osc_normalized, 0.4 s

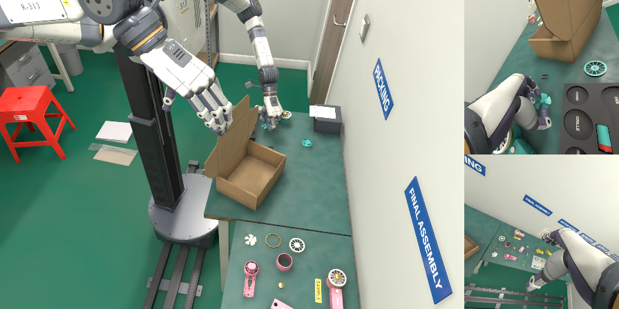R 379 -472 607, 0 0 -100, 100 0 0, 96, tips 15 -12 123, 21 106 124, 4 106 125, -13 107 122, -28 104 102. L 369 167 38, -12 -12 -99, -70 71 -1, 17, tips 17 -24 107, 17 -67 108, 6 -44 67, -10 -41 59, -21 -41 54. Base. Camera 594 -854 965, -24 64 -73, 93 36 1

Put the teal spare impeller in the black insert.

[0.000, 0.000, 0.000, 0.000, 0.000, 0.000, -1.00, 0.000, 0.000, 0.000, 0.000, 0.000, 0.000, 0.000, 0.000, 0.000, 0.000, 0.000, 0.000, 0.000, 0.000, 0.000, -0.415, 0.299, -0.012, -0.001, 0.004, 0.008, 0.72, -0.002, 0.006, 0.003, 0.000, 0.000, 0.000, 0.000, 0.000, 0.000, 0.002, 0.002, 0.008, 0.000, 0.000, 0.000, 0.000, 0.000, 0.000]
